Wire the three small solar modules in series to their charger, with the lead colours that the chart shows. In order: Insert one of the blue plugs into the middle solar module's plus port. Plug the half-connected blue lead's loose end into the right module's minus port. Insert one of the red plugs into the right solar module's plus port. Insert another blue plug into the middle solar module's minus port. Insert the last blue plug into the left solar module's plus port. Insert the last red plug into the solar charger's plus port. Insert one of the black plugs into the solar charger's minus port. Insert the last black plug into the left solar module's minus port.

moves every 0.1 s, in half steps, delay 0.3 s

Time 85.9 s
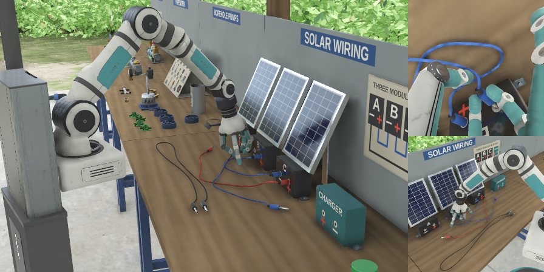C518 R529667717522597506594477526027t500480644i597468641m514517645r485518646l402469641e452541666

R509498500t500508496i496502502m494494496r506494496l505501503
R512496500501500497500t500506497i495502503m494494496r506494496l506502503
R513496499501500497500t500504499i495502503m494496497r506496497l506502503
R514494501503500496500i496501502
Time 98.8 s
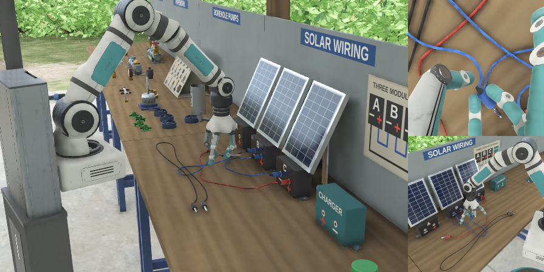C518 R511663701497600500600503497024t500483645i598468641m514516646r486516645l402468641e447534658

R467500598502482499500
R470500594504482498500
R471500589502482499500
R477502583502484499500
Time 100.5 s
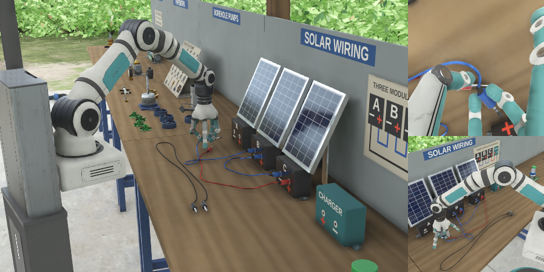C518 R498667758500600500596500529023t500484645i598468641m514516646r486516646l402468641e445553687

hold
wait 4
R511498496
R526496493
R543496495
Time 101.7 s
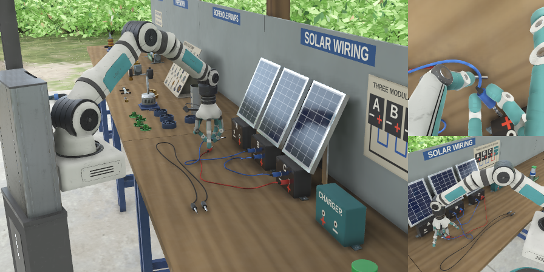C518 R503667758500600500596500529023t500484645i598468641m514516646r486516646l402468641e448555687

R525498504
R520498503
R516496500
R509496500504502491500
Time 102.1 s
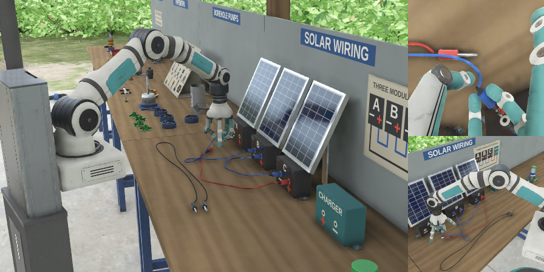C518 R513667758500600500596500529023t500484645i598468641m514516646r486516646l402468641e453561688

R504496500506504478500
R499496498509504470500
R496498497509502470500
R496498497506500481500
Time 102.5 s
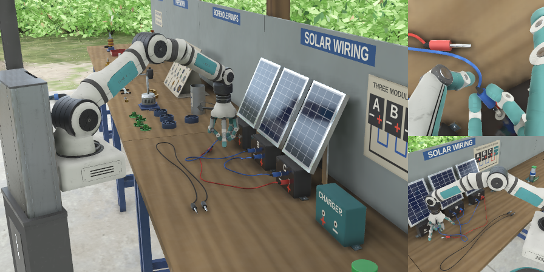C518 R516667759500600500596500529023t500484645i598468641m514516646r486516646l402468641e454563688

R498498496502500492500
hold
hold
R499498498
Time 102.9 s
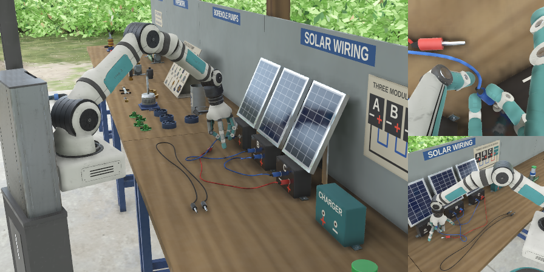C518 R517667760520598505594480526023t500484645i598468641m514516646r486516646l402468641e448555686

R501498497t500503498m496497498r504497497
R504498498t500507496i498501501m493494496r506494496l502501501
R509498500501500497500t500508495i497501502m493493495r507494495l505502503
R513498502t500506497i496501502m493494496r507494496l506502503
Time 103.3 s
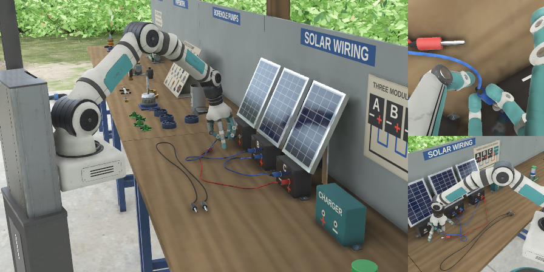C518 R517667760521598506594478526023t500484645i598468641m514516646r486516646l402468641e448555686

R513494502503500496500i495501502l506502503
R514492501503500496500
R513496499i496501502
R513502499501500497500t500504498l502501501
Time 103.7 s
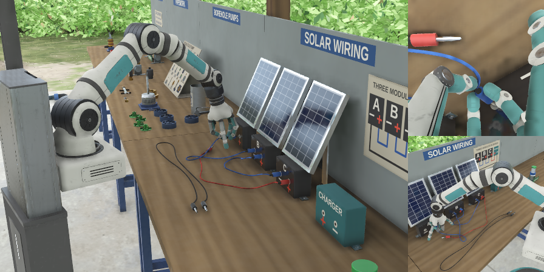C518 R519667760522597506594477526014t500490641i595469642m513512644r487512644l406469643e449556687

R512502500i498501501
R507500501501500497500m493498498
R506496499
R506492499
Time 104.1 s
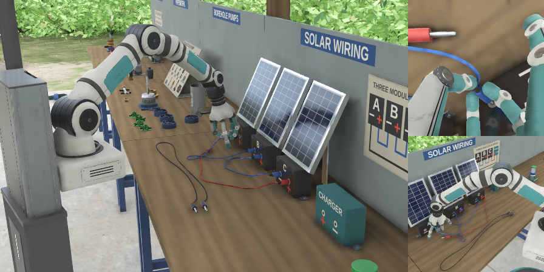C518 R521667761524597507593475526013t500489642i590470645m513510643r487510643l410471644e449557687

Rt500505498
hold
hold
R503496496504500491500t500512493i502500499m489493494r511493494l499500500
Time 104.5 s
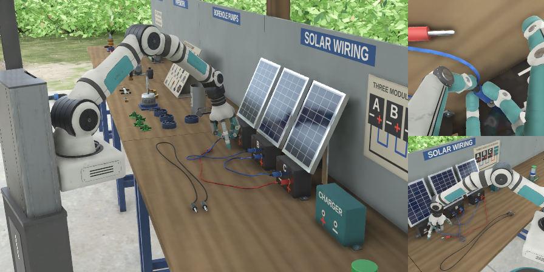C518 R521667761524597507593475526013t500488643i589471645m513509644r487509643l411471645e450557687

R503496496505500484500t500517488i501500500m486489490r514489490
R501496497506500481500t500518488
R501498497506500481500i499500500r514489490l501500500
R504498498505500484500m486490490
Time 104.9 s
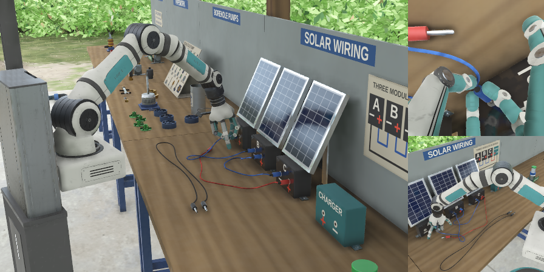C518 R521667761528596508592471525012t500489643i590471645m512509644r487509643l410471645e449556687

R509494500503500489500t500513491i499500500m489494493r509496496
R514494501503500494500t500509494i501500500m491496495r507499498l499500500
R523494504t500506497i503499499m493499498r505502500l497499499
R525496504t500503499i505498498m495502500r503505502l495498498
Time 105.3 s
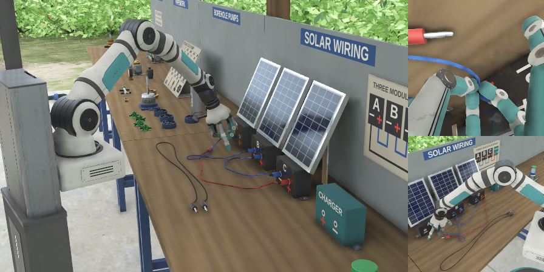C518 R520668761539592510588460525001t500493641i589471645m510505641r492502639l411471645e446553686

R524496503t500500501i507498496m496505501r501507503l493498496
R522496502t500497503i509497495m498507503r500509505l492497495
R522494502t500498502i509497494l491497494
R524494503i508497495l492497495
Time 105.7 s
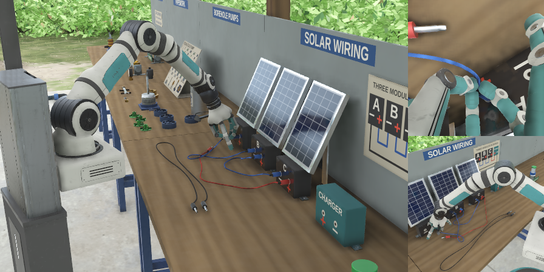C518 R523668761540591511588459524003t500492642i593470643m511504642r492502640l407470644e446553687

R525496504t500502500m496508503r502509504l494498496
R525500504
R525502504t500506497m495507502r504509504
R523504504t500510495i499500500m494502499r504509504l501500500
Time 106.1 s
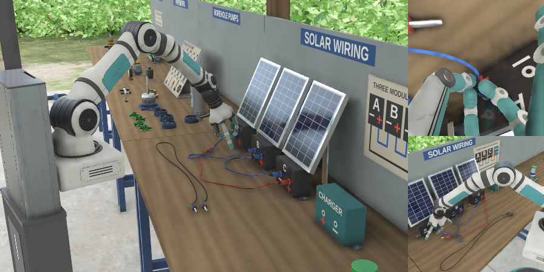C518 R524667762540591511588459524007t500487645i603467637m512502641r490500640l397467637e447554687

hold
Rt500514493i498501501m492501499r505511506l502501501
hold
R514502501t500515492i499501501m493500499r503510506l501501501
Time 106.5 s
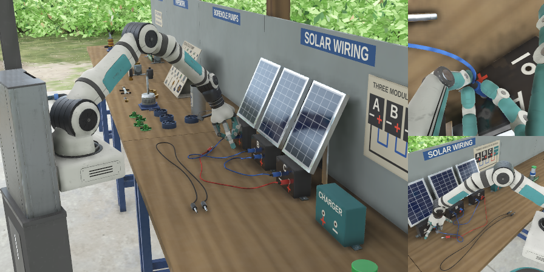C518 R526667762540591511588459524012t500482648i604466636m513505643r490496637l396466636e448555687

R506504499t500509494i502500499m496504500r501513506l498499499
R498504496t500498497i507498495m501511502r495520508l495498496
R487504493t500490499i510497492m505516503r492524509l492497494
R479502491t500488500m504516504r491526510l492498494
R477500492m504514503r493521506
R481494494m501508501r498509502l497499497
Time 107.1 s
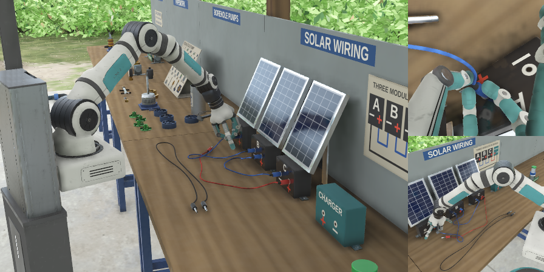C518 R525667762540591511588458524014t500483646i606466635m514509643r488501639l395466635e447555687

R482488492t500499500m500502500r501502500
R478484489498498501500t500499500r501499499
R470476487498494508500m500499500
R462472484495488516500t500498500m501501500r499501500
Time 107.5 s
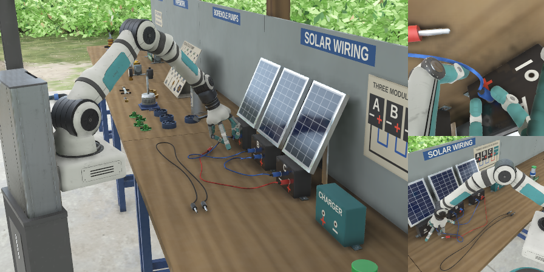C518 R521667761540591511588458524044t500471646i612464630m517525647r482525647l388464630e446552686

R449462478491478525500
R439458472486470533500t500498500m502502500
R439460467484464536500t500498500r499501500
R445470466482462537500r499501500
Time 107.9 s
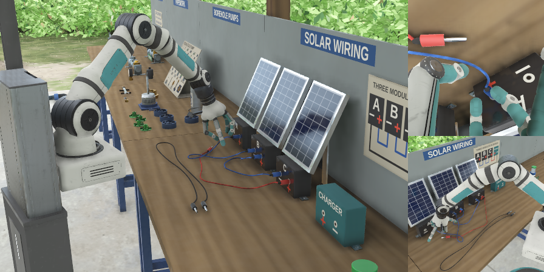C518 R515663759535593511588463529043t500471646i612464630m517524647r483524646l387463629e443547683

R459480470481464531500
R470490475482468526500
R480496481487476518500
R488496486491484512500
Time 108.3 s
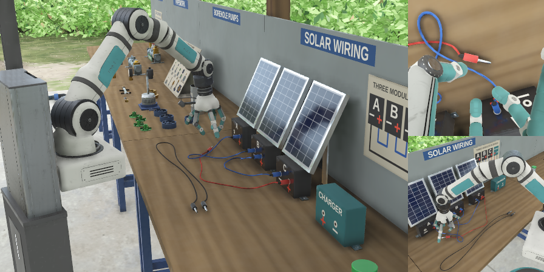C518 R502656753509599506584489553047t500468646i612464629m519526647r482525647l387463629e442543679

R492496490
R497498495498498501500
hold
hold
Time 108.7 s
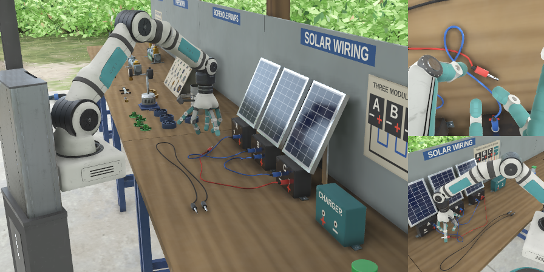C518 R497655748495600495573507568048t500468646i612464629m519526647r481526647l387463629e443545680

R501502497500496500500
R502508495500490500500
R501516490500482500500
R502522487500474500500
R502528487500468500500
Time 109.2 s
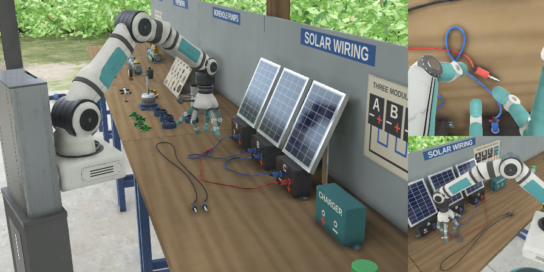C518 R497655748495600495572507569048t500468646i612464629m519526647r481526647l387463629e443545680

R502532487502466499500
R502534487502466499500
R504534486500468500500t500501500m499499500r501499500
R503538489500474500500
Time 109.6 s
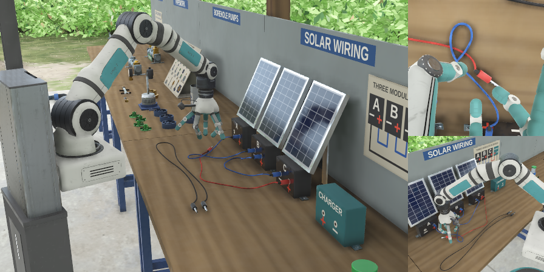C518 R497659747495600494561508579048t500468646i612464629m519526647r481526647l387463629e444546681

R502542492500484500500t500505498i497501503m497496498r503496498l503501503
R500538496500492500500t500502500i501500500m499498500r502498500l499500500
R499528498t500501500m500499500r501499500l499500500
R499516498t500502499i499500501m499498499r501498499l502501502
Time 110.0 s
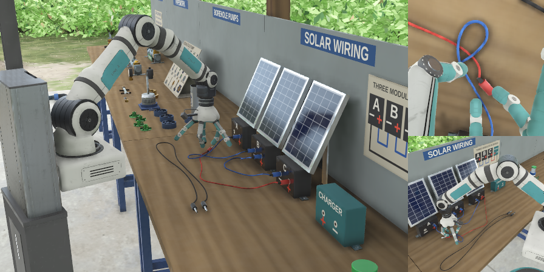C518 R498668744497600493538507592046t500469646i612464629m518525647r482525647l387463629e446549682

R501506497t500501501i500499500m499499501r501499501l501500500
R498504496t500503501m498497501r502498501
R498504496m498498501l497499497
Rt500504500m497496500r502497501
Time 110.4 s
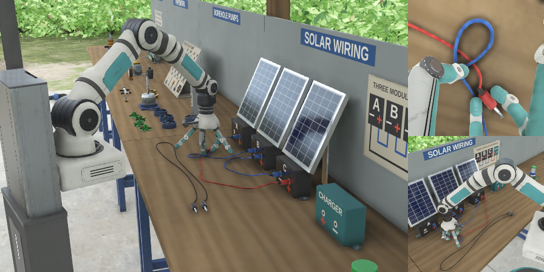C518 R498675744497600493534507594042t500471646i612464630m517524646r483523646l387463629e448552684

R497506495t500505500m497496500
Rt500503499i501500499m498498499r501499500
Rt500506497i499501501m496495497r503496498l499500499
Rt500508496i495502504m495493496r505493497l503501502
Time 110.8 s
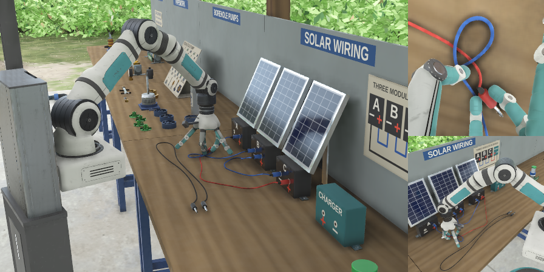C518 R499675745498600494535507594035t500474647i612463630m515521647r485521646l391465633e448552684

R494504494t500503499i493503506m498497499r503497499l506502505
R494500494l504501503
R496492493i499500501
R496482493
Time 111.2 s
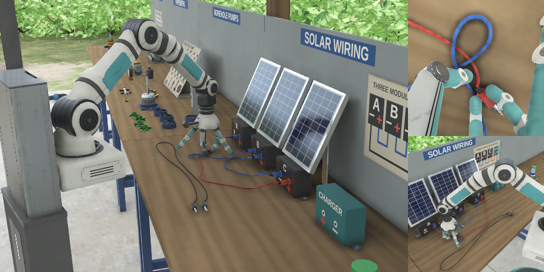C518 R499675745498600494535506594029t500479645i610464632m513517646r485520646l391465633e448552684

R498464496r502498499
R499446498m498500499
R499446498
R499458498
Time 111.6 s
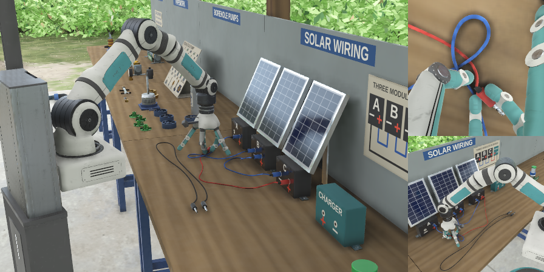C518 R498674744497600493535507594025t500481645i602467638m513515646r486518646l399467639e447551684

R500476496r502499500
R501488497
Rt500497502i509497492m501502502r499502502l488496489
Rt500501502m499499502r501499502
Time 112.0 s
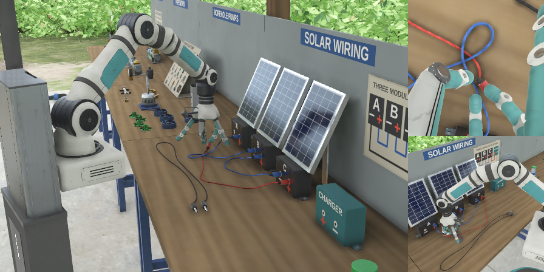C518 R498664744497600493535507594023t500481645i604466637m512515645r487517645l400467640e445547681

Rr502498501
Rt500499500i504499496m501500500r501500500
Rt500504498i501500499m498497498r503496498l496499496
R499492498t500503498r501498498
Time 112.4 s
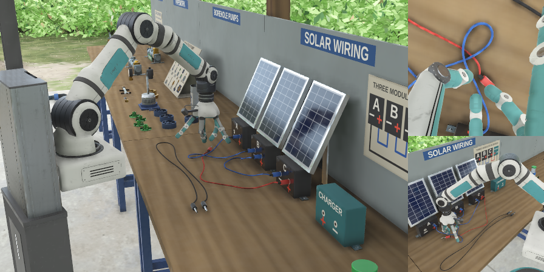C518 R498663744497600493535507594026t500480646i609464633m512517646r487518646l395466636e445546681

R500478500t500497500i503499498m502503500r498502500
R500464500501500497500t500488501i504499496m507510501r493509501
R498460501t500485502i503499497m509512502r492511502
R498468501r494509501
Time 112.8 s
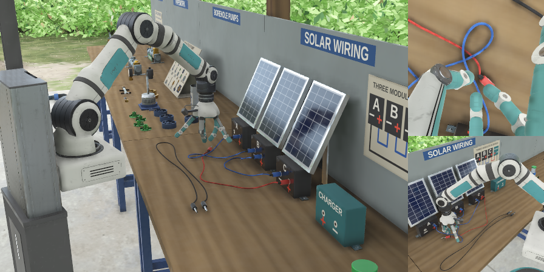C518 R498662744497600493535507593019t500483645i610464632m510514645r490515646l393465634e445546681

R500484500m503505500
Rm501502500
Rr499501500
hold
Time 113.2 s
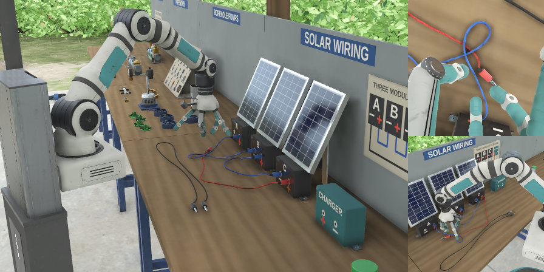C518 R498655745498600493535507594043t500470647i613463629m518524647r483524647l393465635e443544679

R501502497
R501514497500496500500
R502532495501492502500
R502550495501486502500
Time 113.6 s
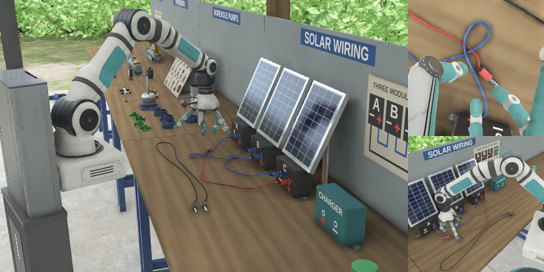C518 R498655745498600493535507594048t500468647i613463629m519526647r481526647l393465635e443544679

R503560494500484500500t500501500m499499500r501499500
R502562495500484500500
R502554495500488500500t500504500m498497500r502497500l494498495
R500540496t500503499i499500501m498498499r502497499
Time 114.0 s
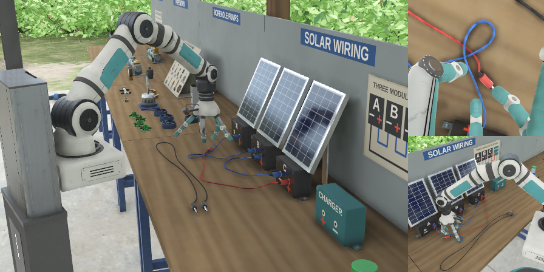C518 R499663745498600493528507596048t500468647i613463629m519526647r481526647l393465635e445546681

R501524497t500501500i499500500m499499500r501499500
R499510498t500503500i499500500m498497500r502497500
R499504498t500505500m498496500r503496500
R499506498i501500499m497496500
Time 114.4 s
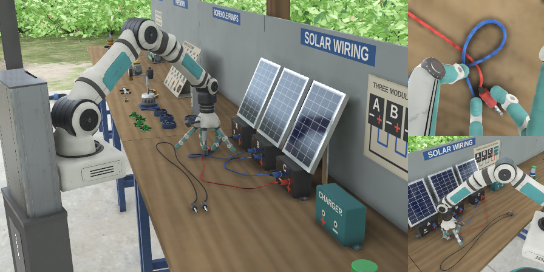C518 R499674744498600493521508597042t500471646i613463629m517523646r483524647l390464632e448552684

Rt500501499m497496500r503496500
Rt500505498m499499499r502497499
Rt500509497i499500501m498497498r504495498l501500500
Rt500512495i496501503m496495496r506493496l504501503
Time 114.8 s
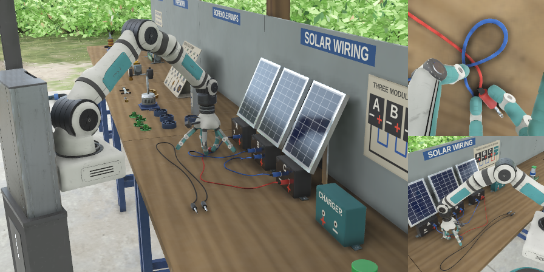C518 R499674745499600493521507597038t500472648i612463629m515520647r484522647l389464631e448552684

R497506495501500502500i494502505l507502506
Ri494502505l506502505
R496504493t500504499i494502505m498498500l504501503
Rt500502500i494502504m499499500r504495498l503501502
